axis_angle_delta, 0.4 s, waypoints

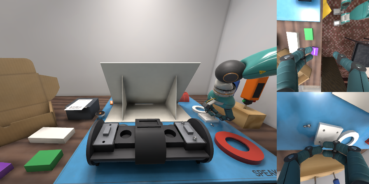R 519 -432 837, 28 -34 -90, 95 22 21, 0, tips 0 -10 129, 12 8 131, -12 6 130. L 359 260 984, -1 0 -100, -99 15 1, 53, tips 0 36 146, 12 -35 146, -12 -34 147. Base. Head -9 19. Camera 200 -15 1084, 93 -15 -32, -16 -99 0

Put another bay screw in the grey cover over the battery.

right position: -0.1 -0.1 -0.1; rotation: -0.98 0.01 0.22 2.8; thumb: 0.0 0.2 -0.1; index: 0.0 -0.3 -0.1; middle: 0.0 0.1 0.0
left position: 0.0 0.0 0.0; gripper: 5.3; thumb: 0.0 0.0 0.0; index: 0.0 0.1 0.0; middle: 0.0 0.0 0.0
base: 0.0 0.0 0.0
